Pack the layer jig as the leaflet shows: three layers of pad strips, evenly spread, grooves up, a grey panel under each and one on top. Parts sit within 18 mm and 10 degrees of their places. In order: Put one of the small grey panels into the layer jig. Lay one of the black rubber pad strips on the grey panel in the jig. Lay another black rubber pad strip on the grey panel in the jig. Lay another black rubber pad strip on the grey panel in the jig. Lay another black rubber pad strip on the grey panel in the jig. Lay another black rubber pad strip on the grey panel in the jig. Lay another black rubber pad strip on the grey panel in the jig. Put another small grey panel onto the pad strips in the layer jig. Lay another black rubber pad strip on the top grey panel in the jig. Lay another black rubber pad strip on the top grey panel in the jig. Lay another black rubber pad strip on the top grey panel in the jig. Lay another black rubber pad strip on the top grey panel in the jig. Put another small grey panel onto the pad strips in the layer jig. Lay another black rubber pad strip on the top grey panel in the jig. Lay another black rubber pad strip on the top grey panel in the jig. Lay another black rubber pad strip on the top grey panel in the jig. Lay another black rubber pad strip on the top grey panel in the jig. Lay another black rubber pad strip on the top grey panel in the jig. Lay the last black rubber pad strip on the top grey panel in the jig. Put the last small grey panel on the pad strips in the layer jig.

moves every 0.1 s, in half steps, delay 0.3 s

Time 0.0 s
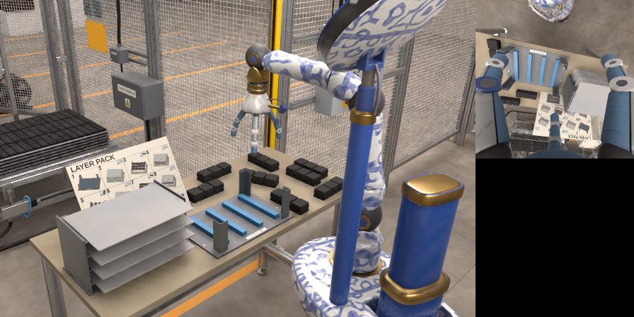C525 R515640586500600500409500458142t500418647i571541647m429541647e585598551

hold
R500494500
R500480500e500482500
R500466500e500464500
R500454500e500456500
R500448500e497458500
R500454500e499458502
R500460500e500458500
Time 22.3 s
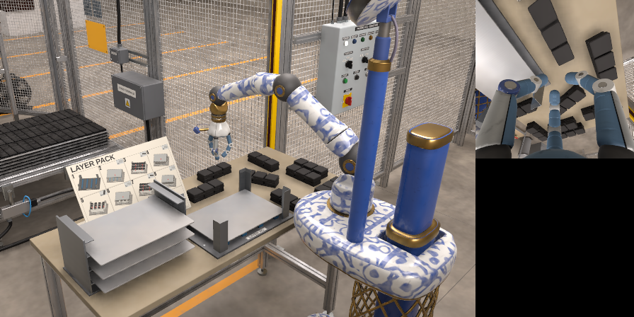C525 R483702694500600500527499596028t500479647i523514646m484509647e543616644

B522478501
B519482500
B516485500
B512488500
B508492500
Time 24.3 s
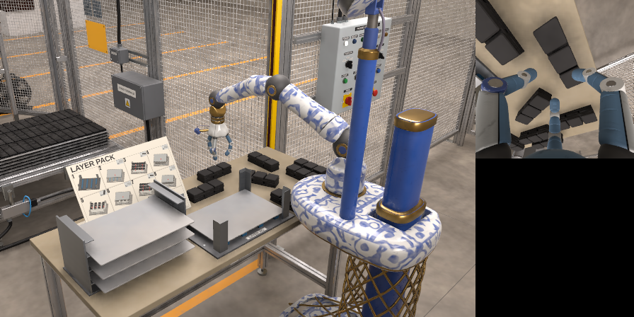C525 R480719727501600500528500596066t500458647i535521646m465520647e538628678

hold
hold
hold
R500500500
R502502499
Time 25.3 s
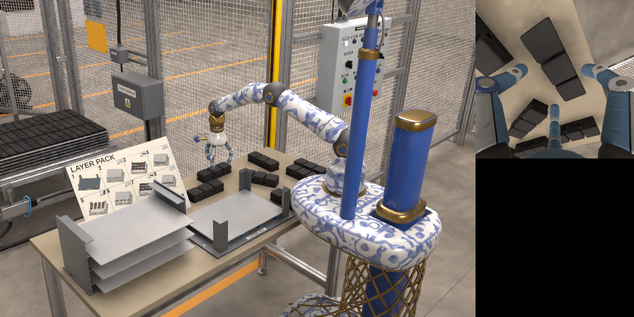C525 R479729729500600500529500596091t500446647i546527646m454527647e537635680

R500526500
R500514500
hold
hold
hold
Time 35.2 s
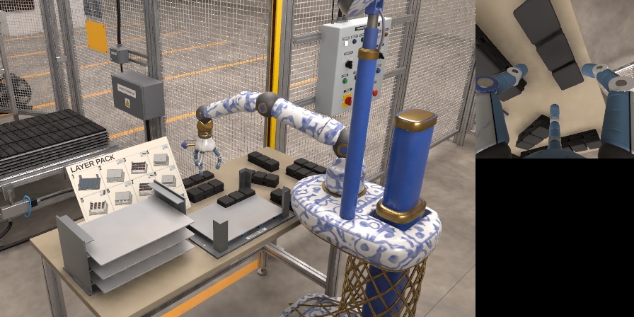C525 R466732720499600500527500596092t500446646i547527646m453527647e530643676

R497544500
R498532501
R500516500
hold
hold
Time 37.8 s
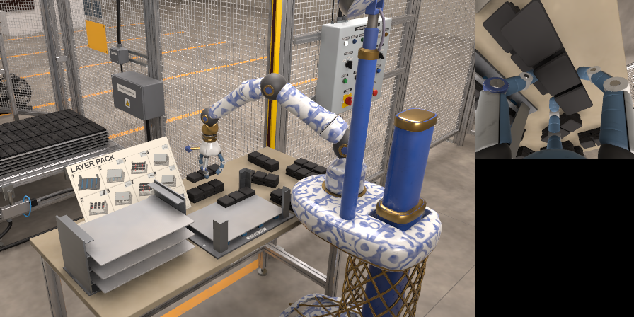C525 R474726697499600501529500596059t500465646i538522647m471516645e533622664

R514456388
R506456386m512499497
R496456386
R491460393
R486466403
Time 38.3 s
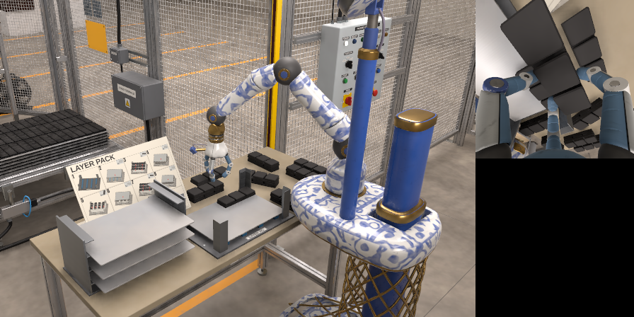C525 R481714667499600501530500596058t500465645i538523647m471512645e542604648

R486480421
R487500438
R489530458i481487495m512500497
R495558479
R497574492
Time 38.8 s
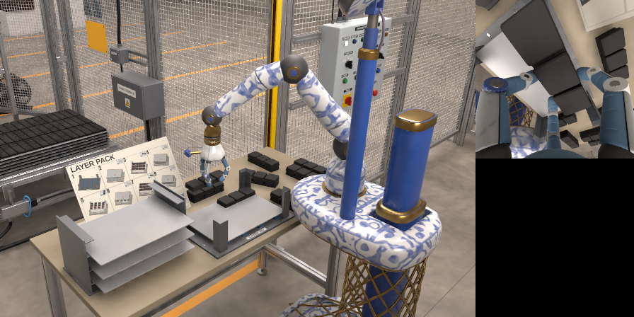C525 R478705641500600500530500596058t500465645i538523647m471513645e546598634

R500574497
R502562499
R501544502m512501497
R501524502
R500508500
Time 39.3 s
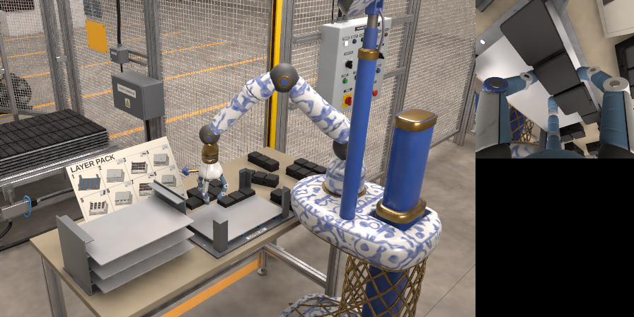C525 R477722637501600500530500596058t500465645i538522647m471513645e538605632

hold
hold
hold
R493510498500498500500
R488522497
R490530497
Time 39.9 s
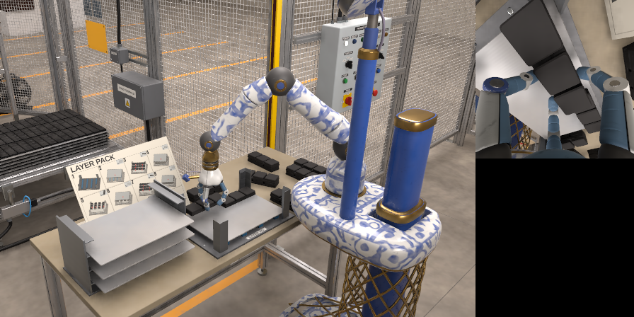C525 R477727637500600500530500596058t500465645i538522647m471514645e535608632

R496530498
R499526498
R500520500
R500510500
Rm513501497
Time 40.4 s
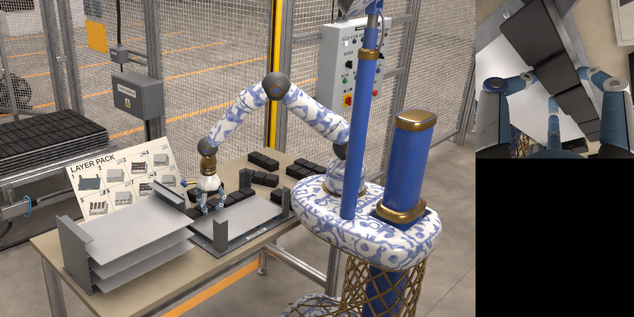C525 R475733636500600500529500596058t500465645i538522647m471514645e532613632

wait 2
Rt500504499i490493498m506500498
R500498500t500499500i499500500m500499500
R500496500i501500500m499500500
R500496500t500498500i501500500m499501500
R501494502t500498500i501500500m498502500
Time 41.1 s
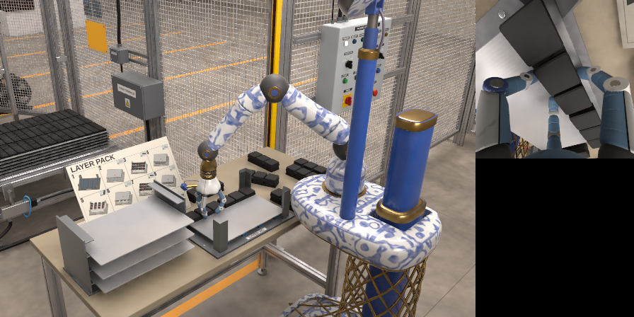C525 R475736636500600500529500596058t500465645i539523647m471514645e531614632

R501490502t500497500i501500500m498503500
R501478502t500490501i504503500m489509501
R501460502t500489501i505503500
R505436511499502498500t500493501i503502500m493506501
R511418525499506498500t500498500i499499499
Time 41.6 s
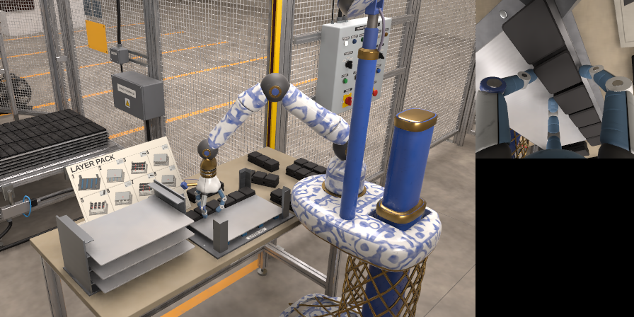C525 R475734636500600500529500596066t500461645i543525647m468515645e531613632

R519418543500508500500i497498500
R528430559500510500500i496498500m500501500
R537446577499510498500i496498500
R545460596500512497500
R550476605502512499500
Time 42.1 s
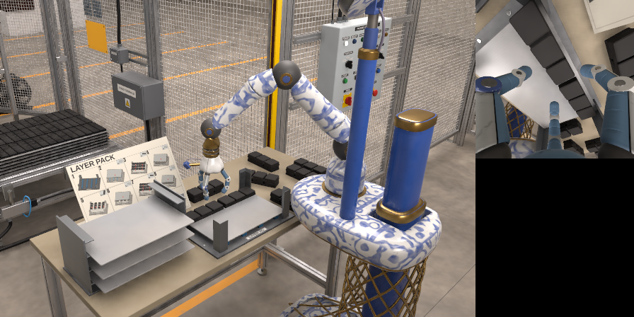C525 R478715643499600500533500594080t500453646i544525647m460523646e540603634

R553490605500512500500
R552498608499512498500
R553500610500514497500
R554500607502514499500
R554500607502514499500e518502549
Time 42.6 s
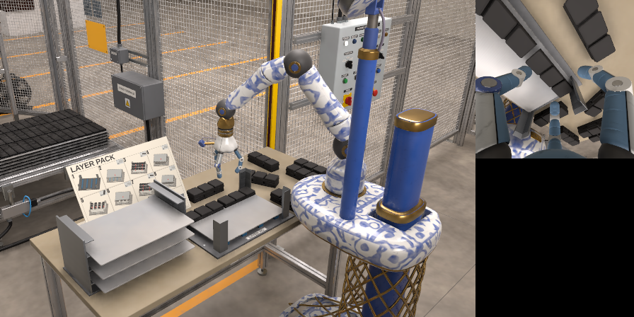C525 R491708670499600499543501590078t500453646i541524646m460523646e551596644

R553500610502514499500
R553500610500512500500
R554500607500512500500
R552500608502514499500
R552500608502514499500
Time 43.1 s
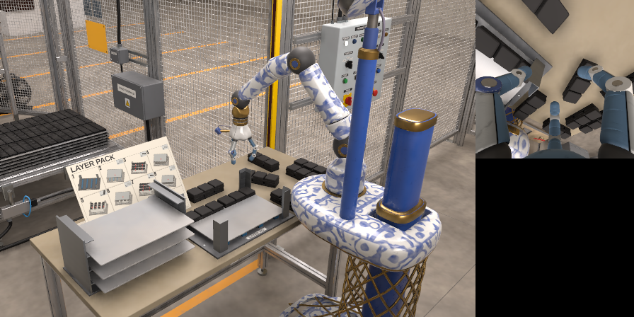C525 R506708700500600499555501584078t500453646i541524646m460523646e555597657

R554500607503514500500
R554502607501514502500
R552504608500512500500
R552510608502512499500
R550520602503512500500
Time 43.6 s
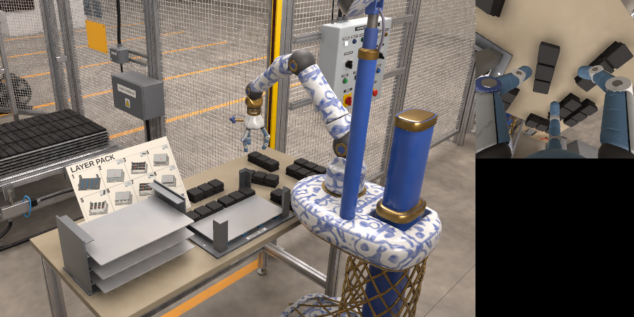C525 R519708727500600499564500577078t500453646i541524646m460523646e558602671

R545536591503510500500
R538550576503508500500
R526558553501508502500
R515560531501506502500
R507550512
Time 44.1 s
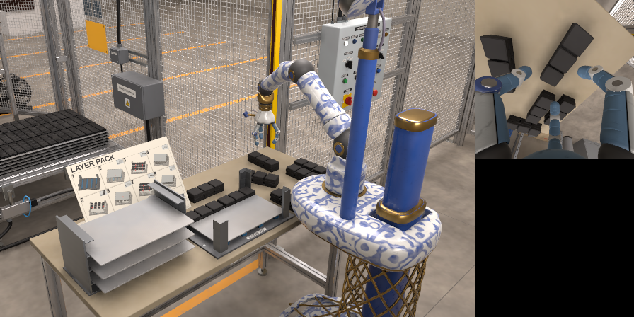C525 R534714757501600499573500569078t500453646i541524646m460523646e561615688

R500536503
R499518498
hold
hold
hold
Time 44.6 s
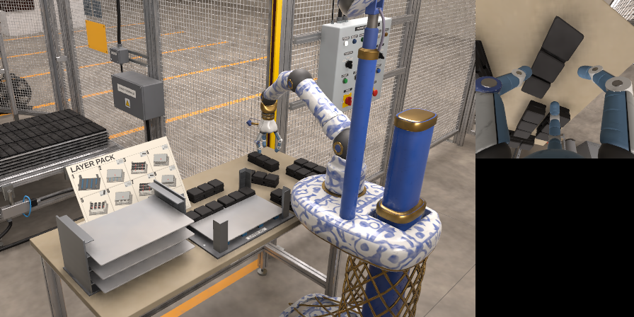C525 R537727763500600499575501566078t500453646i541524646m460523646e561626696

R499516496t500494500i505503500m495503500
R498532491502500499500t500493500i506503500m493504500
R498540494
R500540497
R500534500
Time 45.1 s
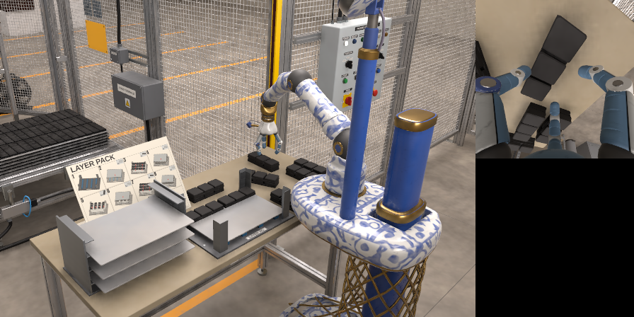C525 R537730762500600500575500566083t500450646i543525647m458525647e561626696

R500524500
R500512500
hold
hold
Rt500503500i497499500m503498500
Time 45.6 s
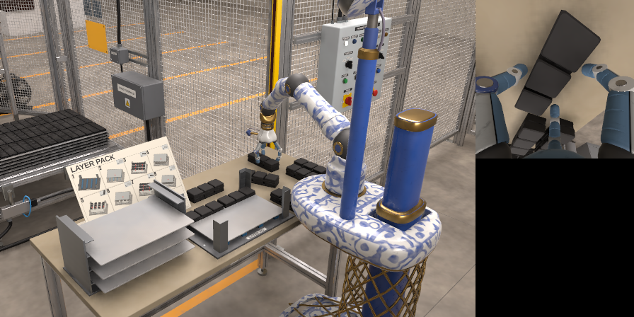C525 R537738762501600500575500566092t500446646i546527646m453527646e559631698

Rt500509500i492496500m507496500
Rt500512500i489494500m511494500
Rt500512500i490494500m511494500
Rt500497500i490494500m510494500
Rt500502500i498498500m502498500
Rt500509498i494495498m506495498
Rt500517497i490493497m510492497
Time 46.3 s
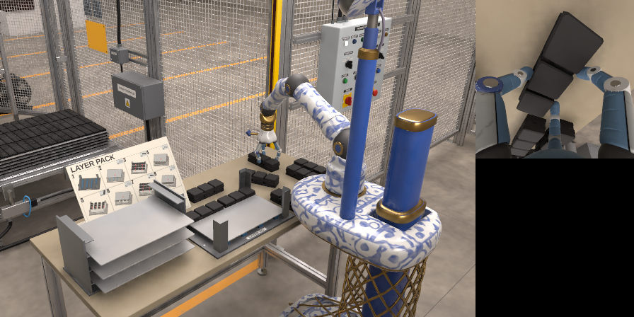C525 R537738762500600500575500566072t500456647i538522647m462523647e559631698

R500496500t500517496i488491496m512490496
R500476500500498500500t500518496i487489496m513488496
R499450496500496500500i490488497m510489497
R498424487500486500500t500516497i492487497m507490498
R496406478500476500500i495488497m505489498
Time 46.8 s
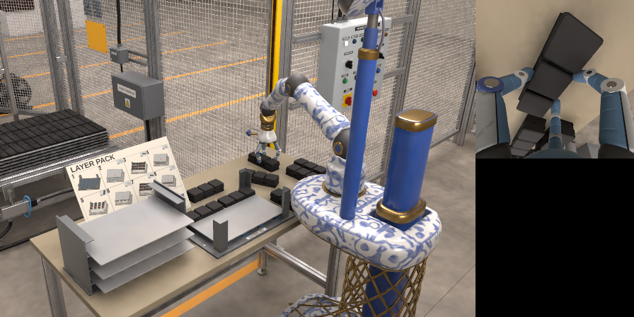C525 R537738762500600500575500566062t500457646i531521646m469520646e559631698

R492408462498472501500
R486422443497470500500
R482438421499466498500i495488497m504489497
R477452401500462500500
R474468387499458498500i496488498m503489498
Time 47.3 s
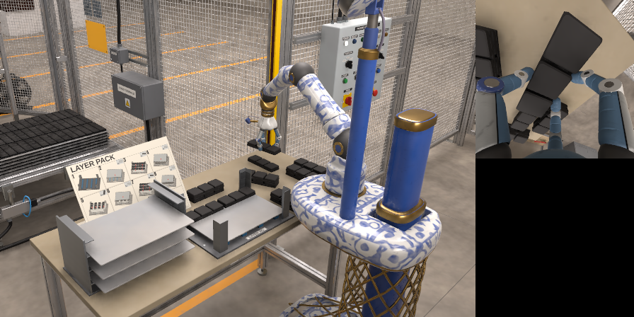C525 R536718757499600501564500577058t500457646i528519645m471519645e562617690

R472484381499456498500
R471494380497454500500i497488498m502489498
R473498379497454500500
R473500379499454498500
R471498380499454498500
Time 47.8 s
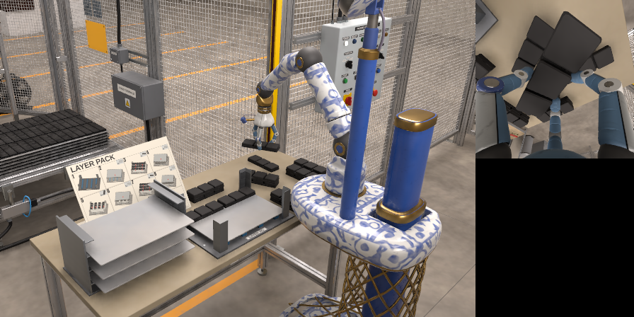C525 R529707730500600501532499595058t500456646i529518646m471518645e565599672

R471498380497454500500
R471500380497454500500
R473502379497454500500
R471502380497456500500
R472510381499458498500
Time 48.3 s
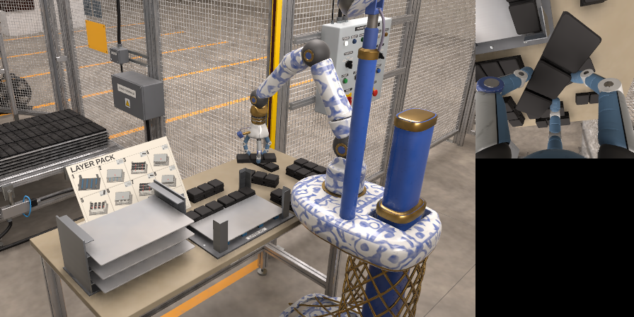C525 R522707697500600501488499599058t500456647i529518646m471518645e568590657

R473522386499460498500
R477536401497466500500
R482548419498470501500
R487558445498474501500
R492562466498480501500
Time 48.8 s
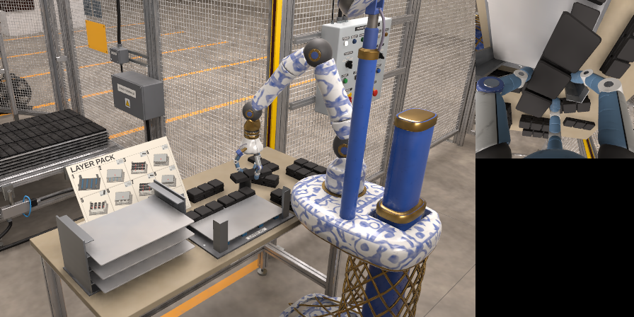C525 R514710664501600501449499586058t500456647i529518646m471518645e566588646

R495550484498490501500i498488497m501489498
R499534496
R502518499
hold
hold
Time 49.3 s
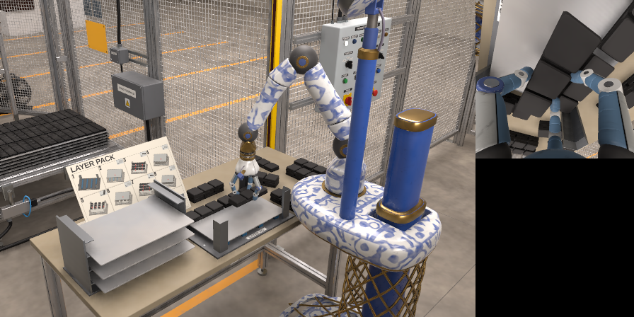C525 R511725651500600501432500574058t500456647i529518646m471517645e555594646

hold
hold
hold
R505506514500498500500
R509514526499496498500
R508524521
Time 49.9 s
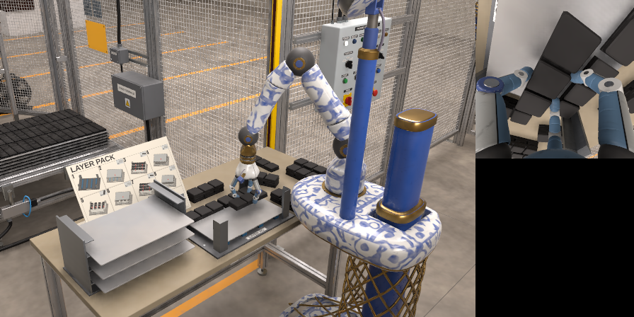C525 R511727650500600500432500574058t500456647i529517645m471517645e553595646

R503532510
R502532503
R501524502
R502512499
hold
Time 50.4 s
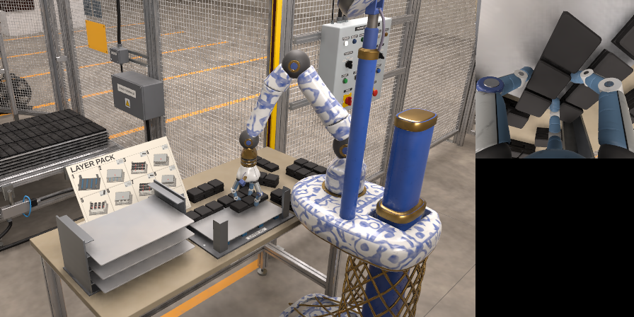C525 R512733654501600500431501573058t500456647i529517645m471517645e550598650

R500500500
hold
Rt500514497i499491499m502492499
Rt500505500i500497500m500497500
R500498500t500499500i501500500m499500500
R500496500t500499500i501500500m499500500
R500496500t500499500i502500500m498500500
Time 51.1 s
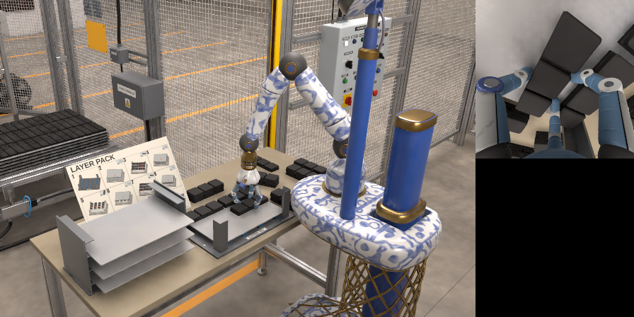C525 R513736655501600500431501573059t500456647i529517645m471517645e547600650

R500494500t500499500i503501500m497501500
R500490500t500497500i508503500m492503500
R500478500500498503500t500497499i512505500m489505500
R501462502i509504501m491504501
R503434510501496502500t500501500i505502501m496502501
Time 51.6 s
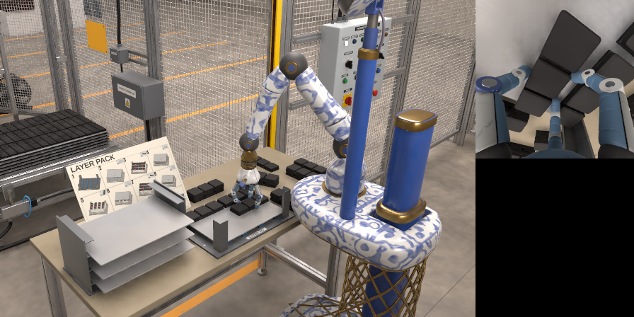C525 R512735655501600500431501573064t500451647i530519646m469519646e548599650

R505414521500494500500t500503501
R509412536499492498500t500504500
R512424553499490498500
R516442573502490499500
R521460589502490499500
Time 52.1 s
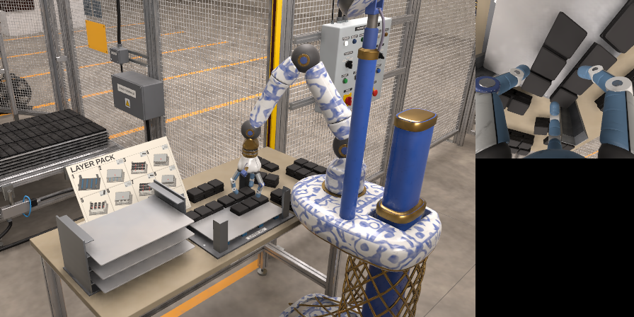C525 R513721657499600500429499570080t500450647i541524646m459523647e560592649

R523480602499490498500
R525496608499488498500
R526508613502486499500
R527514614503486500500
R527516614503488500500e503526565
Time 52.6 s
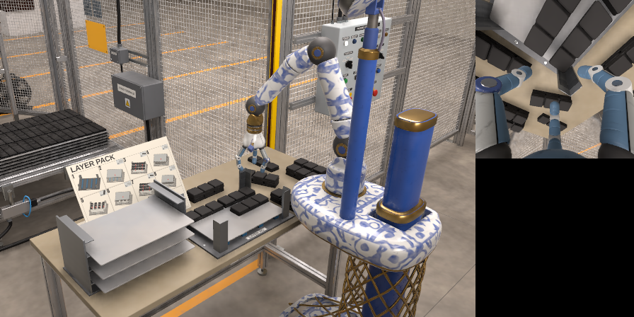C525 R518707678499600499422500563078t500453646i541524647m459523647e571588653

R527516614502488499500
R527516614502486499500
R525516615503486500500
R525518615503488500500
R527518614503488500500
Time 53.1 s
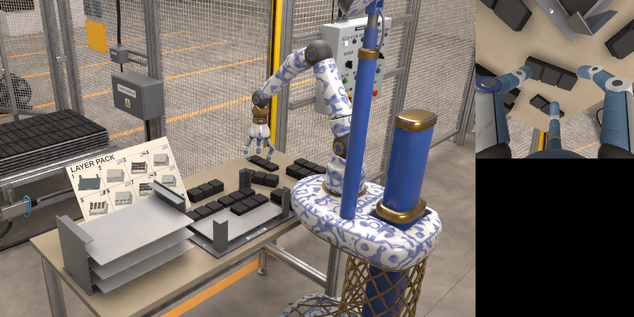C525 R525710709500600499415500552078t500453646i541524647m459523647e572594669

R526522613503486500500
R525526611501488502500
R521536603501490502500
R519546593503490500500
R513552568503492500500
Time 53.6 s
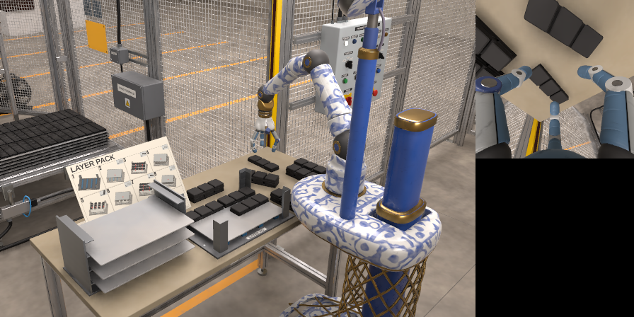C525 R532715740500600499409500541078t500453646i541524647m459523647e573607688

R508552544503494500500
R503544520
R499534506
R498518501
hold
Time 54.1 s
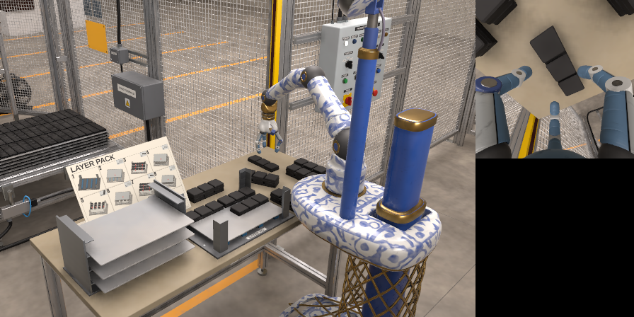C525 R537727762500600499405500533078t500453646i541524647m459523647e574625702

hold
hold
R496516501t500494500i505503500m495503500
R491532502502500499500t500493500i506503500m494504500
R494540502i505503500
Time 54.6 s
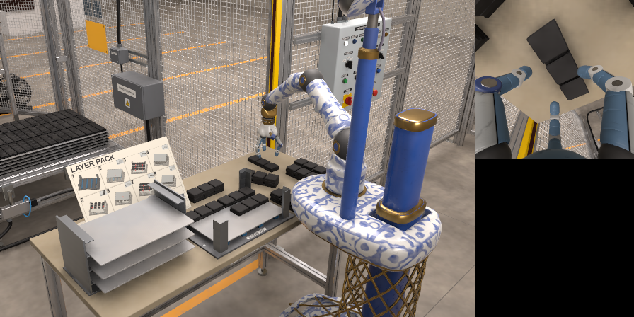C525 R537732763499600500405499533078t500453646i541524647m459523647e573628703

R499542498
R500534500
R500524500
R500512500
hold
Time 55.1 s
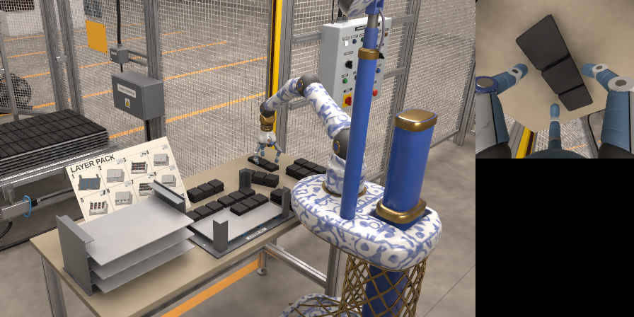C525 R536741763500600500405500533091t500446646i546527647m454527647e571633705

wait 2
Rt500506500i495497500m505497500
Rt500512500i490495500m510494500
Rt500512500i490494500m510494500
Rt500512500i501500500m510494500
Rt500501500i499499500m501499500
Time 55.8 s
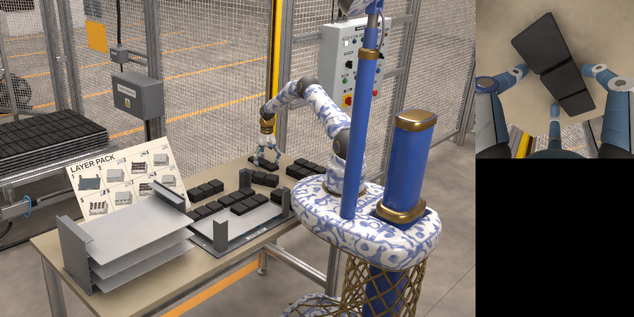C525 R536743763500600500405500533086t500449646i544525647m456526647e571635705

Rt500503499i490494498m506497498
Rt500506498i482490496m511494496
Rt500512498i482489496m515492496
R499486498t500511498m514494497
R499464498t500513497i481488496m515496497
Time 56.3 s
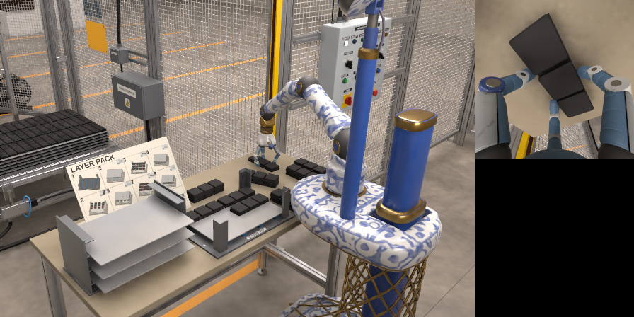C525 R536743763500600500405500533068t500459646i539522646m465519646e571635705

R499440488i480487495m512499498
R499422471i480487495
R495416449497490500500i481487495m512500498
R492422424497476500500m512500497
R490434405499464498500
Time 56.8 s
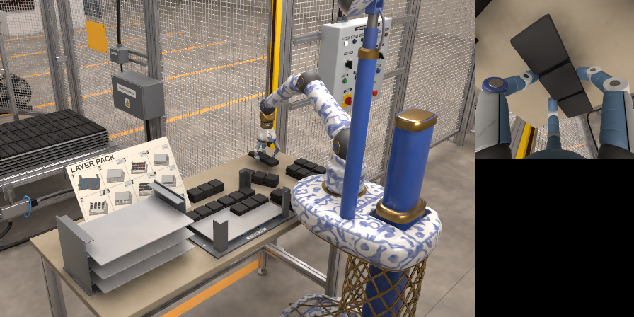C525 R536734761500600501405499533059t500464645i538522646m470514645e572630703

R489444391499458498500
R489454384497454500500
R488464382497452500500i481486495m512501497
R488468382497450500500
R487468381497448500500
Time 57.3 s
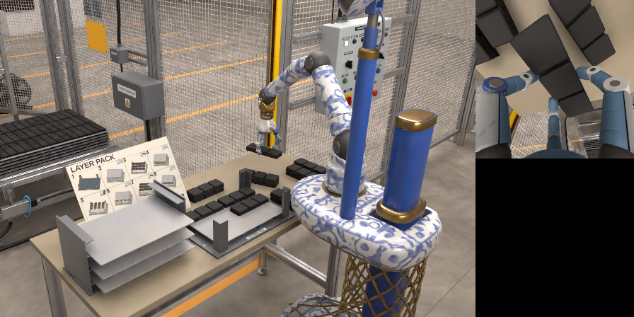C525 R533716738500600501400500505059t500465645i538522646m470514645e576607689

R488468379499446498500i479489495m511495497
R488468379499446498500
R488468379497446500500
R488470379496446498500
R488470379496448498500m512500497
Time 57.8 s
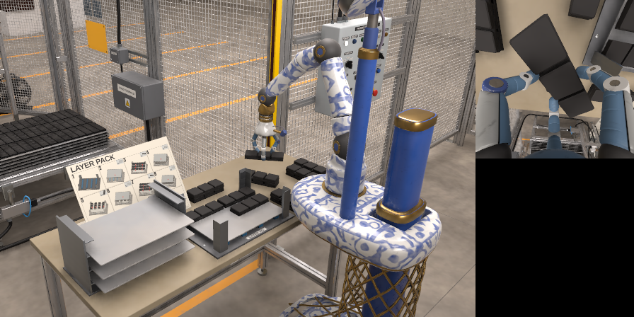C525 R530707705500600501410500457058t500465645i539522647m471514645e580592671

R487468381497450500500
R487470381497452500500
R488476382497454500500
R488490389497458500500i480488495m513501497
R491504400497464500500
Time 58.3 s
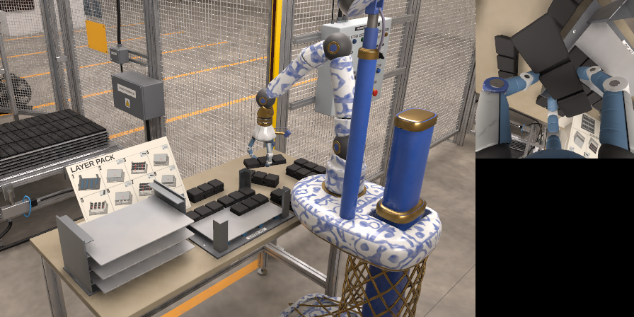C525 R527699673500600501440501420057t500466645i538522647m471512645e584584651

R492524412497474500500
R492546424497484500500
R492568439497492500500
R495582456
R498584474t500507498i480487494m513501496
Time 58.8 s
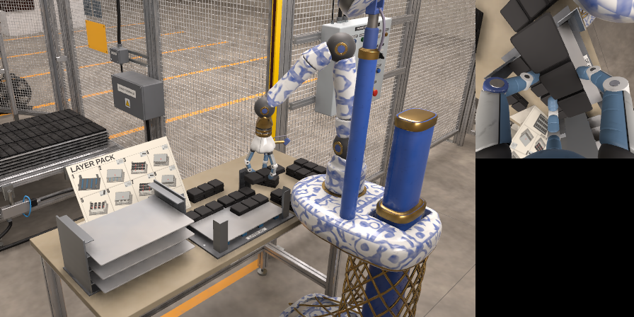C525 R525700646500600501468501405057t500466645i539522647m471513645e584582641

R501578487498500501500
R501564494
R499546498
R500526500
R500510500i479489494m512502497
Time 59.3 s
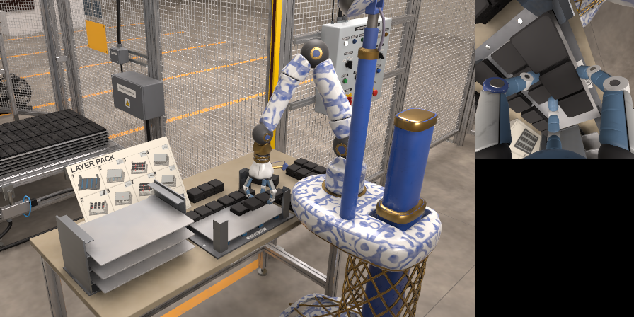C525 R524722637501600500471500404057t500466645i540521647m472513645e565589652

hold
hold
hold
hold
R503510508500498500500
R504522512
